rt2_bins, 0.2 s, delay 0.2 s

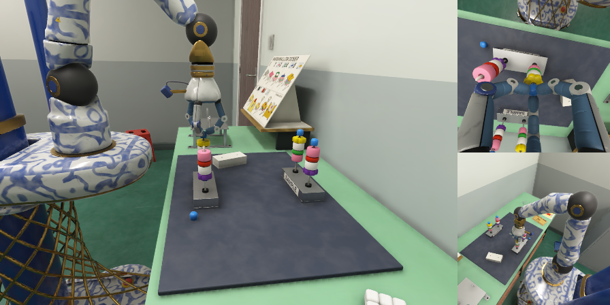R 388 -60 164, 0 0 -100, 34 94 0, 13, tips 0 -16 132, 12 7 132, -12 6 132. Base. Camera 361 -712 353, 14 93 -35, 99 -14 2

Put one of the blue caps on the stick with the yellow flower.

0 128 128 128 128 128 128 238 128 126 128 132 130 130 124 129 130 128 128 128
